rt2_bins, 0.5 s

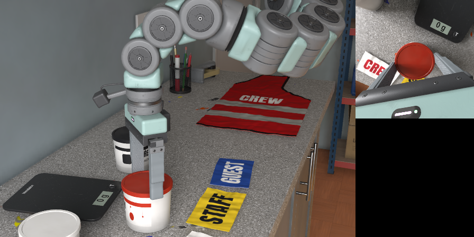R 430 200 94, 0 0 -100, 35 -94 0, 100. Base. Camera 399 1073 539, -3 -94 -34, -100 4 0

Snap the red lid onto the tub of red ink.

0 129 128 130 128 128 128 0 128 128 128
